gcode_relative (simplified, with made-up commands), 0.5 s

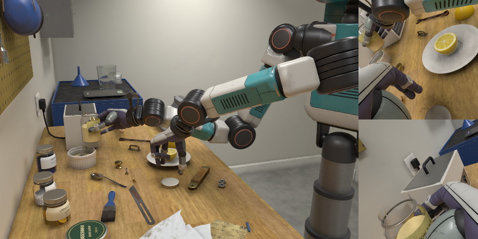R 534 -606 117, 88 -30 -36, -32 -95 0, 53, tips 18 11 124, 19 79 123, 3 78 123, -13 77 119, -28 67 108. L 462 -288 62, 0 0 -100, -3 100 0, 66, tips 15 -7 122, 24 -88 123, 7 -88 123, -9 -31 78, -18 -32 71. Camera 1012 337 445, -66 -70 -28, -73 68 1

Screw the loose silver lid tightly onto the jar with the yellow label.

T1 G91 G1 X0.0 Y0.0 Z0.0 A0.0 B0.0 C0.0 S37.8
T2 G91 G1 X1.2 Y-0.4 Z-42.4 A0.0 B0.0 C0.0 S66.3
